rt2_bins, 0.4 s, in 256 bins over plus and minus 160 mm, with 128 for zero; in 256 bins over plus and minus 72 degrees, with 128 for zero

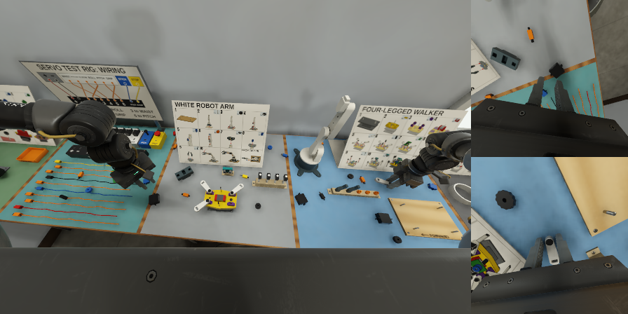R 441 -716 814, -1 0 -100, -91 43 1, 26. L 377 325 946, 0 0 -100, -76 65 0, 23. Base. Head 0 55. Camera 123 0 1478, 57 0 -82, 0 -100 0

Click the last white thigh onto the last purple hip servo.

0 128 128 127 128 127 128 255 128 128 128 128 128 128 203 128 128 128 128 128
